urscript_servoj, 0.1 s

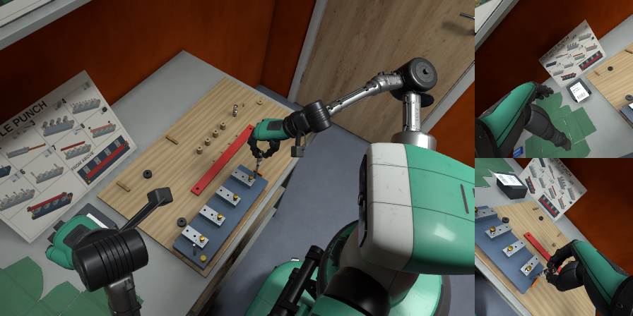R joints 141 66 -112 137 81 -68 60, 422 -142 1022, 1 1 -100, 97 25 1, 8, tips 15 34 124, 24 56 126, 7 58 125, -10 42 58, -22 41 52. L joints 104 60 -41 96 75 -111 26, 491 339 1221, 0 0 -100, -100 0 0, 96, tips 15 12 123, 21 -106 124, 4 -106 125, -13 -107 122, -28 -104 102. Torso joints 206. Base. Camera 228 393 1813, 25 -50 -83, -83 -55 8
servoj([2.4530, 1.1596, -1.9467, 2.3967, 1.4097, -1.1926, 1.0419]) # right
rq_move(233) # right
set_thumb([0.015, 0.034, 0.124]) # right
set_index([0.024, 0.056, 0.126]) # right
set_middle([0.007, 0.058, 0.125]) # right
set_ring([-0.010, 0.042, 0.058]) # right
set_little([-0.022, 0.041, 0.052]) # right
servoj([1.8109, 1.0480, -0.7116, 1.6722, 1.3152, -1.9292, 0.4562]) # left
rq_move(0) # left
set_thumb([0.015, 0.012, 0.123]) # left
set_index([0.021, -0.106, 0.124]) # left
set_middle([0.004, -0.106, 0.125]) # left
set_ring([-0.013, -0.107, 0.122]) # left
set_little([-0.028, -0.104, 0.102]) # left
set_torso([0.206])
set_base([0.000, 0.000, 0.0000])

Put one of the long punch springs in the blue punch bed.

servoj([2.4484, 1.1627, -1.9483, 2.3975, 1.4080, -1.1889, 1.0393]) # right
rq_move(255) # right
set_thumb([0.016, 0.041, 0.122]) # right
set_index([0.023, 0.051, 0.124]) # right
set_middle([0.006, 0.054, 0.123]) # right
set_little([-0.021, 0.040, 0.053]) # right
set_base([0.000, 0.000, 0.0002])
